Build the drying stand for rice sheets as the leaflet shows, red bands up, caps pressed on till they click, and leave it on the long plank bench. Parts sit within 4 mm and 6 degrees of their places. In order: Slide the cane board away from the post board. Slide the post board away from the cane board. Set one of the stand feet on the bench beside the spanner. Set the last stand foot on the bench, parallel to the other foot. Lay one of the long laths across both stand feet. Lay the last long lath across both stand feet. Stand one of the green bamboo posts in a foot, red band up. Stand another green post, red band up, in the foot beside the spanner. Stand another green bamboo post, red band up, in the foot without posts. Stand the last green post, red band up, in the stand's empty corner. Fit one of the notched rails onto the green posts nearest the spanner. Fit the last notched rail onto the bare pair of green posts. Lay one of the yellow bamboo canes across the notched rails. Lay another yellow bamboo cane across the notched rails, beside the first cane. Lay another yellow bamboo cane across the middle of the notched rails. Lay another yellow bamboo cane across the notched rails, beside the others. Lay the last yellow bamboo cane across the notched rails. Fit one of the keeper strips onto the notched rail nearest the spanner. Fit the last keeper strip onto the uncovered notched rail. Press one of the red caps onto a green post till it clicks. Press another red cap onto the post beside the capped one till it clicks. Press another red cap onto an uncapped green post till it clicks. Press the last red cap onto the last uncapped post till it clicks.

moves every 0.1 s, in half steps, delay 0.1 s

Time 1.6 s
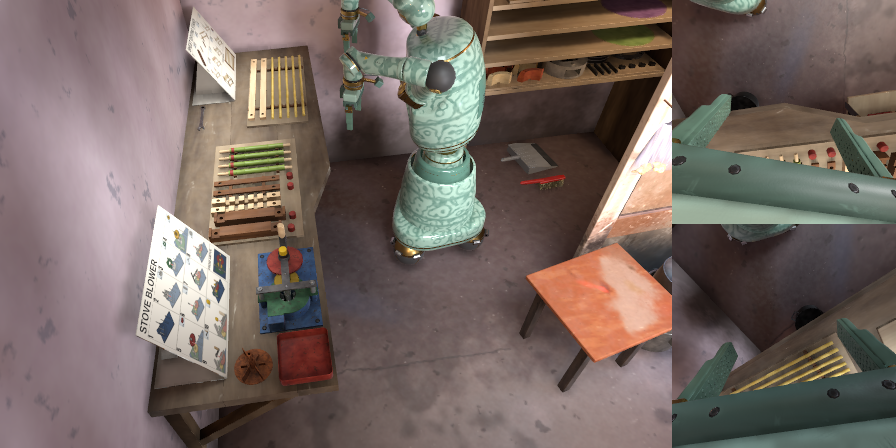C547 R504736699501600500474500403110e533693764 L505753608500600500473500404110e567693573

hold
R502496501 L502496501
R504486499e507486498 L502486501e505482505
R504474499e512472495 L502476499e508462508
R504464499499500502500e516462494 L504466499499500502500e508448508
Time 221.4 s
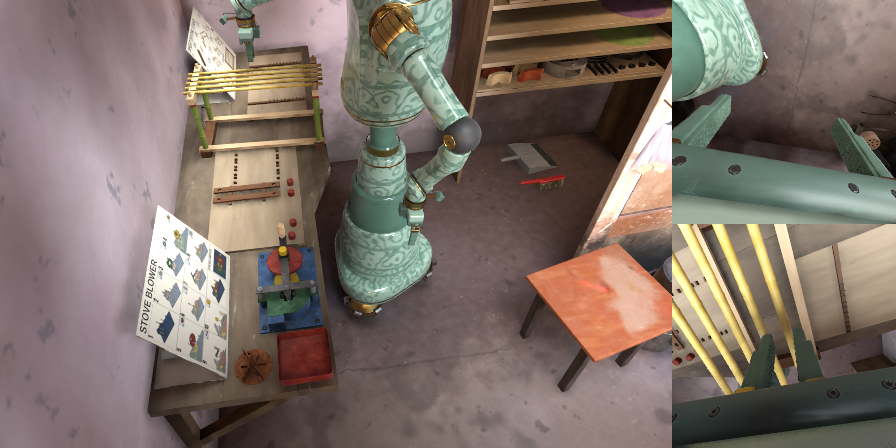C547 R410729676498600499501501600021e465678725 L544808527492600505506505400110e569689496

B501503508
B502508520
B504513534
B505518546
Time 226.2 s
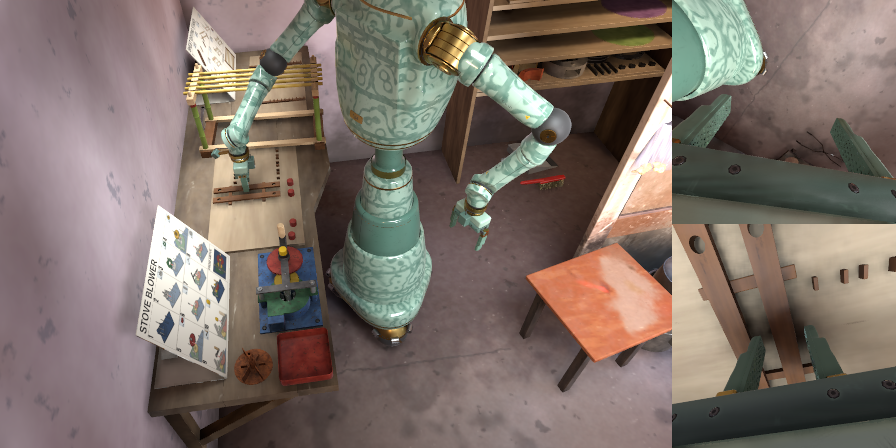C547 R406798575500600500489500599044e437707630 L588808516491600500555505417110e625689501

hold
hold
hold
R500498502500500500460
R500498500500500500460
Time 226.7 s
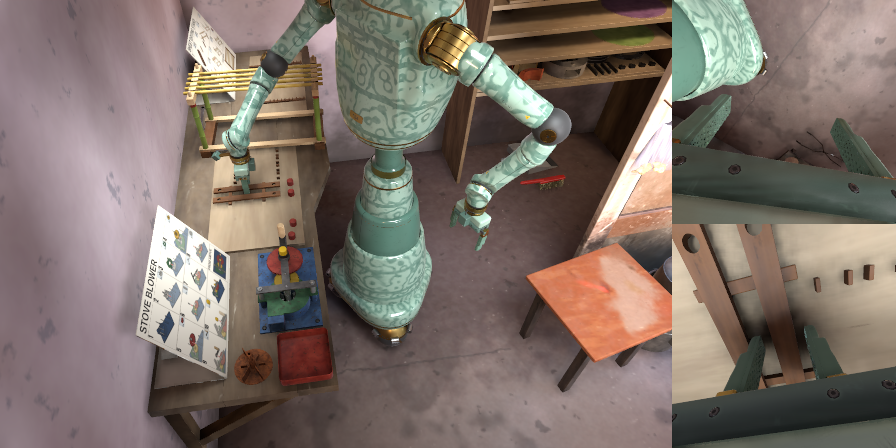C547 R406800575500600500489500599044e438707628 L588808516491600500555505417110e625689501

R500500500500500500460
R500500500500500500490
R500500500500500500490
R500500500500500500490
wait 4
R500476500
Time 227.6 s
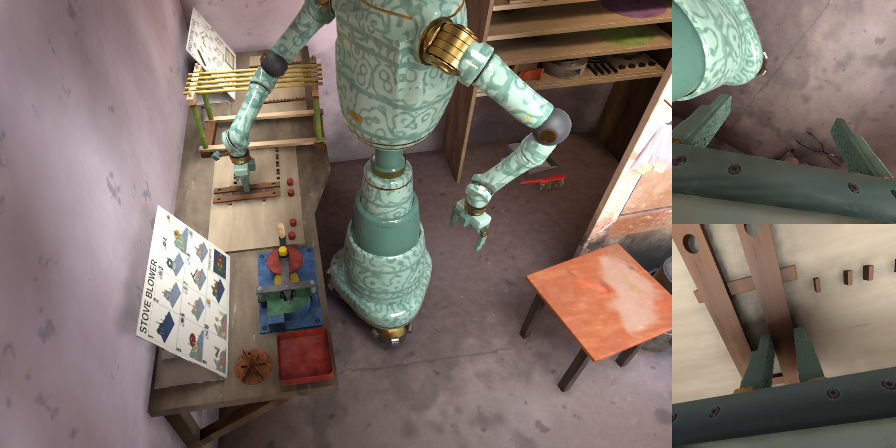C547 R406800575500600500489500599023e438707628 L588808516491600500555505417110e625689501

R500448502500502500500
R488430509498512501500
R472420514496524501500
R458414523494530501500
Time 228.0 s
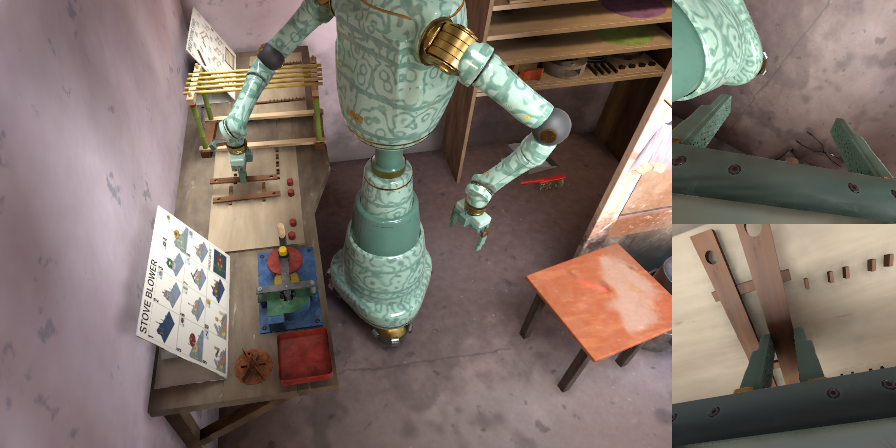C547 R404788576499600498496502600023e435704635 L588808516491600500555505417110e625689501

R448410529494532501500
R445410534493532503500
R445412541495532503500
R446414545495532503500
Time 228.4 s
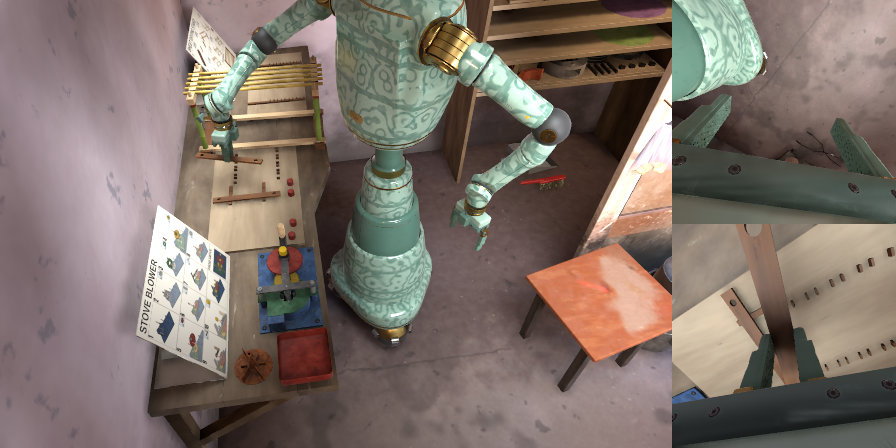C547 R393768583496600494520507598023e430696646 L588808516491600500555505417110e625689501

R446416547495532505500
R447420551495534505500
R450420556495536503500
R455424563498536501500
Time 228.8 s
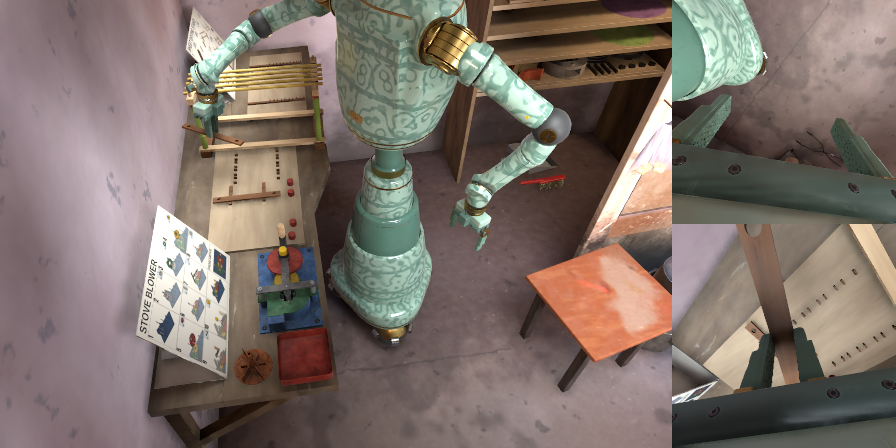C547 R381750594490599492544512589023e427685656 L588808516491600500555505417110e625689501

R456426568497536503500
R460432575498538501500
R467436581500538500500
R472442586500538500500
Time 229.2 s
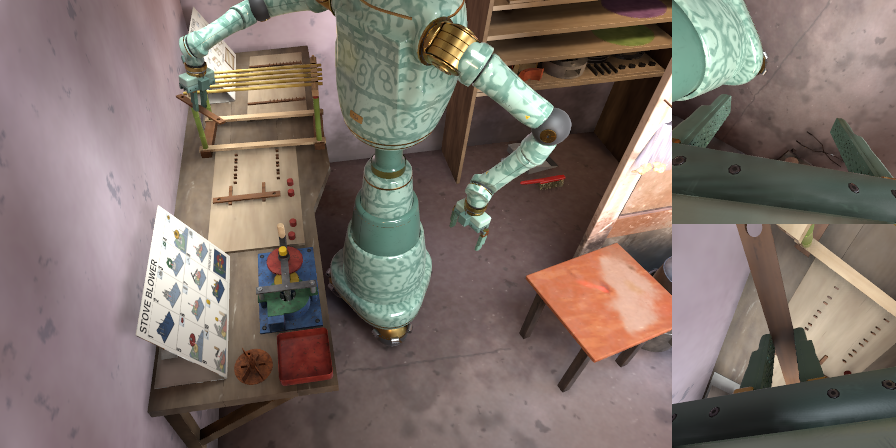C547 R371734610486599493567514572023e427675666 L588808516491600500555505417110e625689501

R477446591500538498500
R480452596501536496500
R483454599503536495500
R487458600502534492500
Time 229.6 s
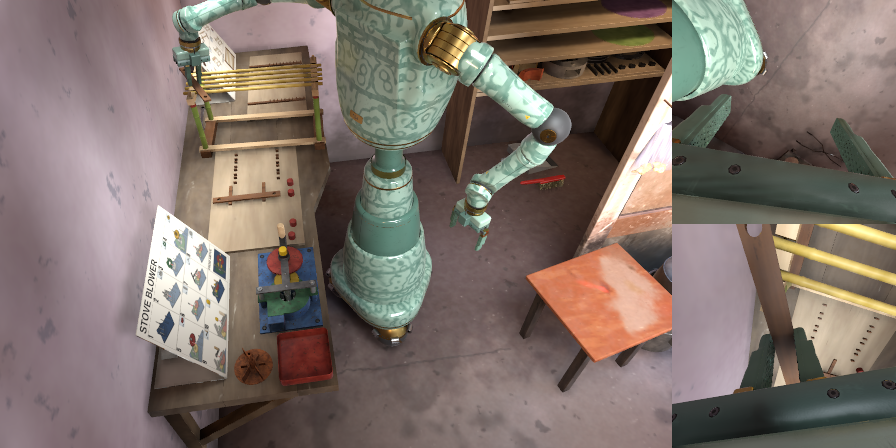C547 R366722630487599498586513550023e430665675 L588808516491600500555505417110e625689501

R491464603500534492500
R495472603500534490500
R497476602499532485500
R500486588499532487500
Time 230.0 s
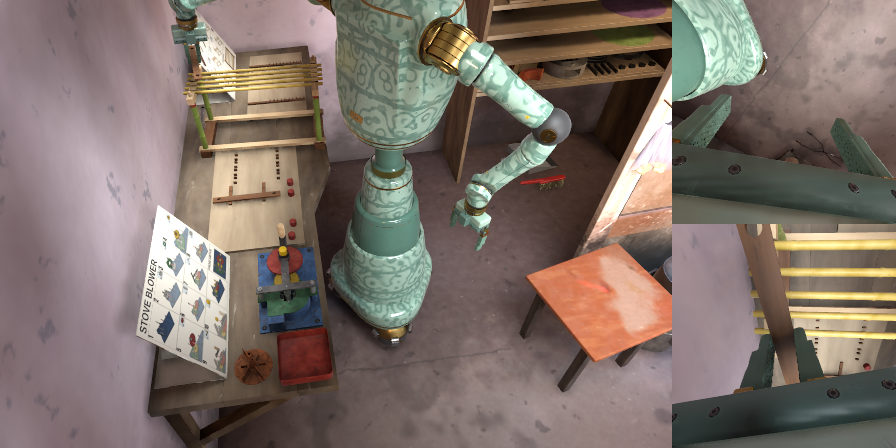C547 R364715653494600500596506526023e434657681 L588808516491600500555505417110e625689501

R503500568498530489500
R502512537499520494500
R501518513500510498500
R500512500
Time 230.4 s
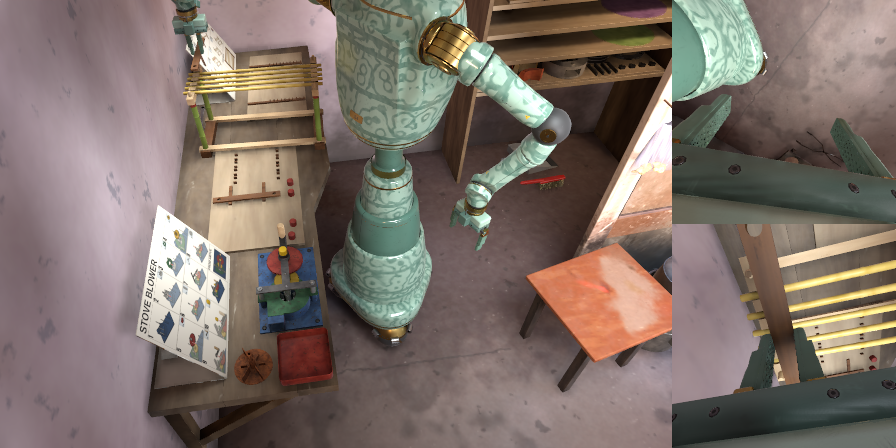C547 R364716666501600499600499507023e435656681 L588808516491600500555505417110e625689501

hold
R500500500
hold
R499502498
R491512488
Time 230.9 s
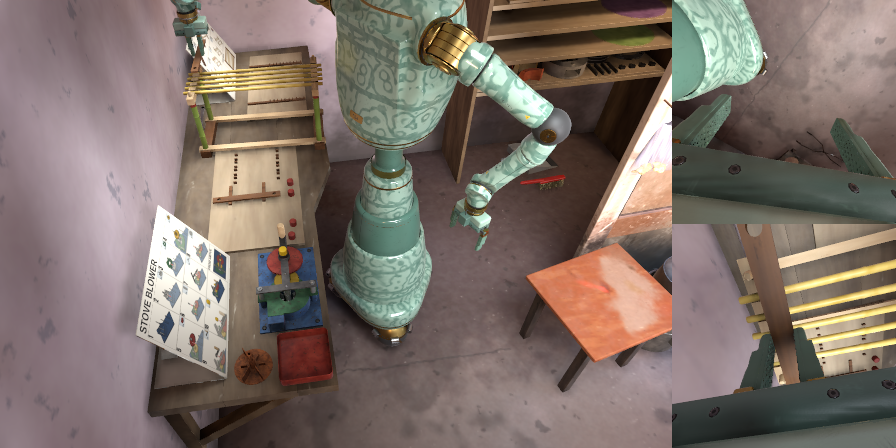C547 R364717666501600500600499507023e435656681 L588808516491600500555505417110e625689501

R481526477502500500500
R472540469
R469546464
R474540469
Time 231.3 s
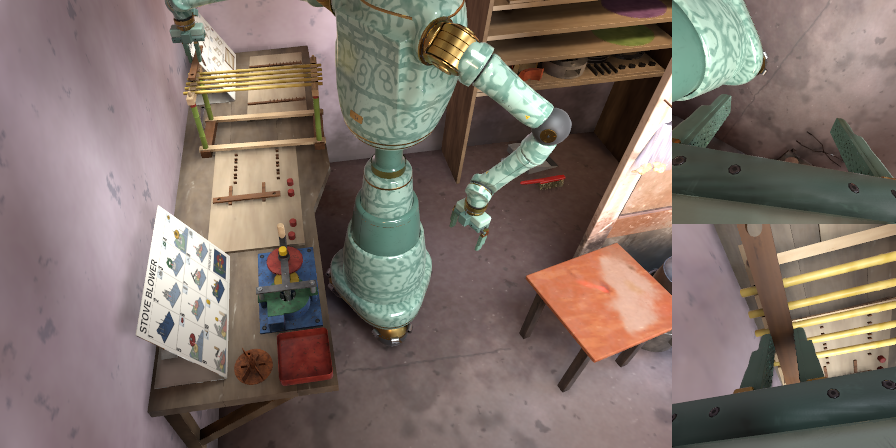C547 R361722661501600500600499507023e431662676 L588808516491600500555505417110e625689501

R482534479
R492528492
R498522500
R502520500502500500500
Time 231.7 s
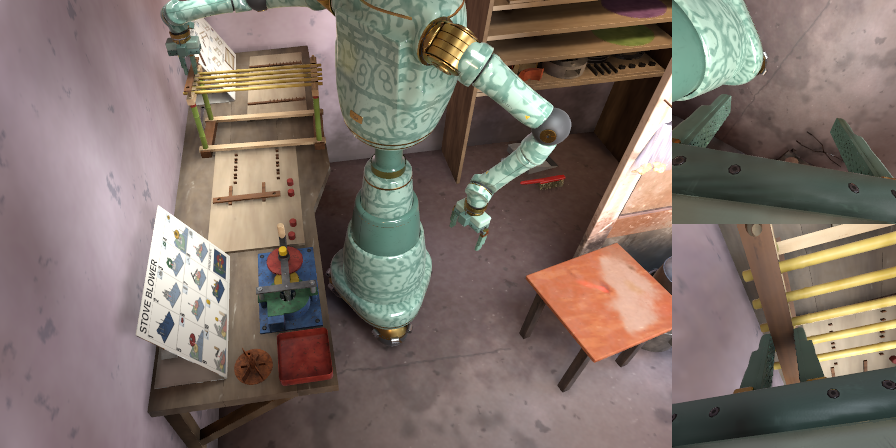C547 R356730657501600500600499507023e427668669 L588808516491600500555505417110e625689501

R502518500
hold
hold
hold
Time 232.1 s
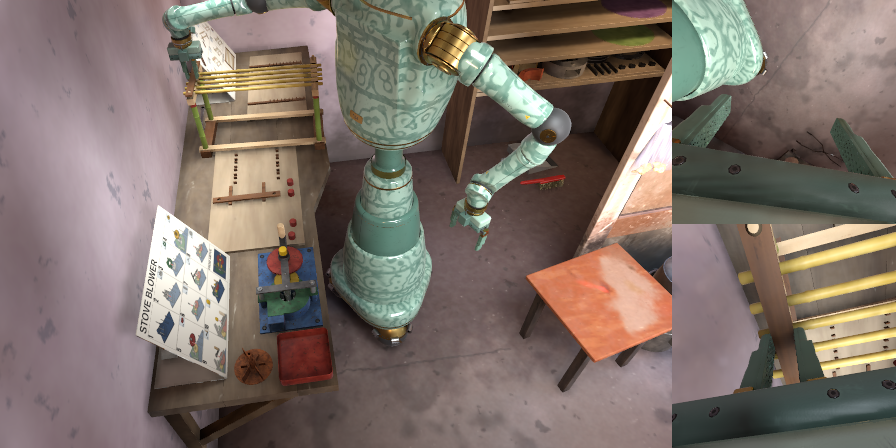C547 R357734657501600501600499507023e427669668 L588808516491600500555505417110e625689501

R500500500
hold
R500506500
R500512500
R500514500
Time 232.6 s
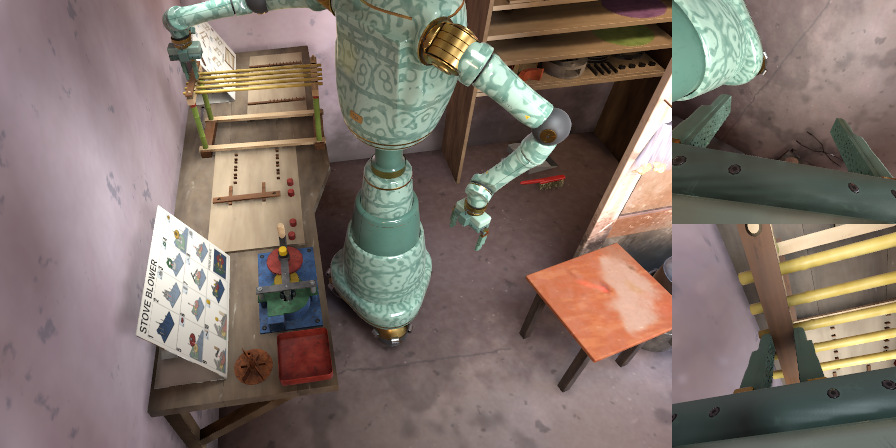C547 R357735657501600501600499507023e427670668 L588808516491600500555505417110e625689501

R500512500
R500508500
hold
hold
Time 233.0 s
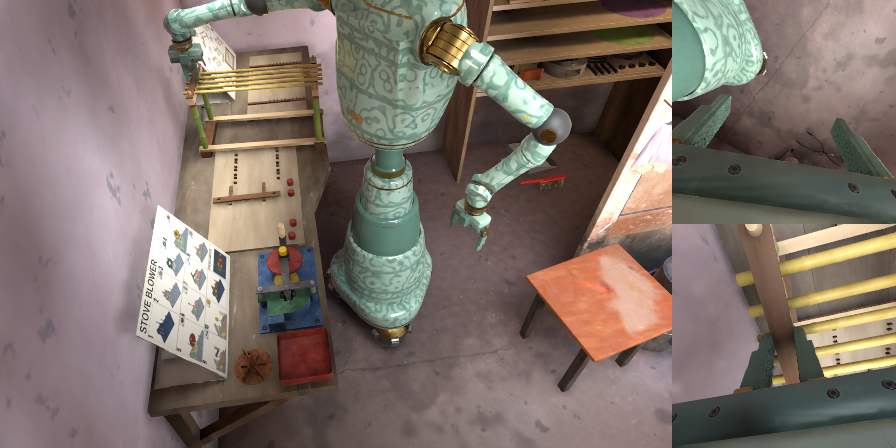C547 R357737657500600501600499507023e427671667 L588808516491600500555505417110e625689501

hold
R500504500500500500515
hold
hold
hold
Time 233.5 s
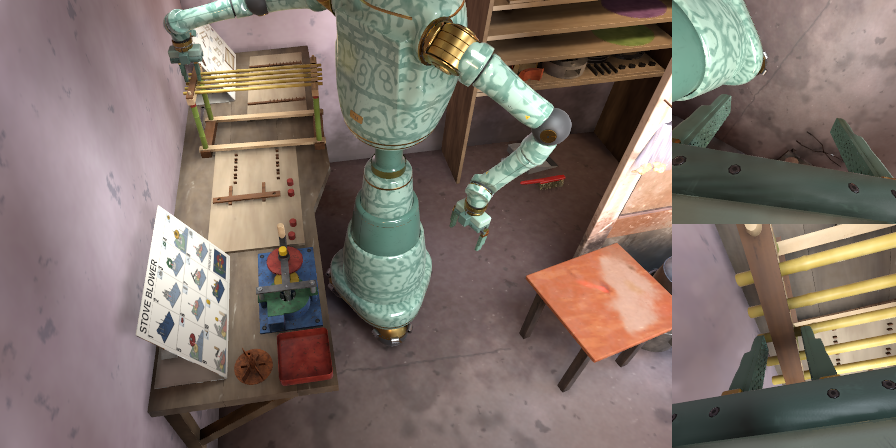C547 R357737657500600501600499507038e427671667 L588808516491600500555505417110e625689501

hold
hold
hold
R500484498500496500500
R502466492500490500500
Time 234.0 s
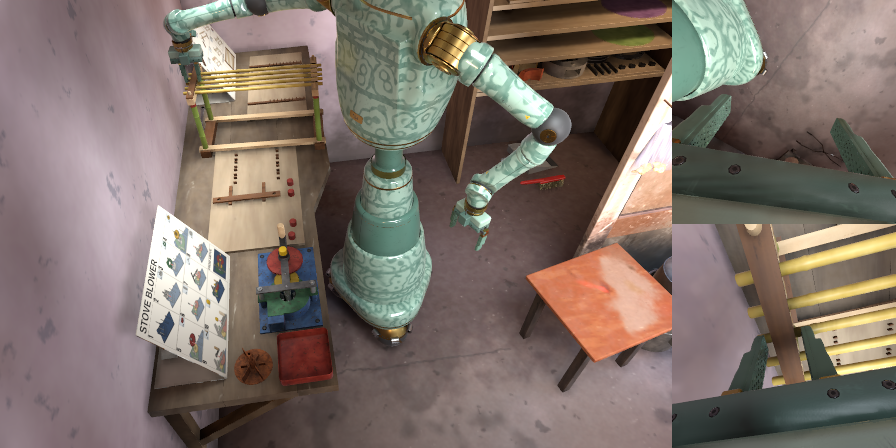C547 R357737657501600501600499507038e427671667 L588808516491600500555505417110e625689501

R506462475500480500500
R509466453498470500500
R510476429498466500500
R512488412498464501500
